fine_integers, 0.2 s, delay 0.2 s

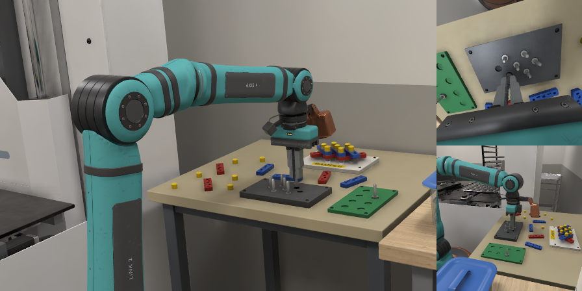R 665 70 55, 0 0 -100, -21 98 0, 6. Camera -495 -1001 549, 63 74 -25, 74 -66 -8
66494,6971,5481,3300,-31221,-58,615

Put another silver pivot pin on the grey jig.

66429,6907,4212,3299,-31231,-63,15
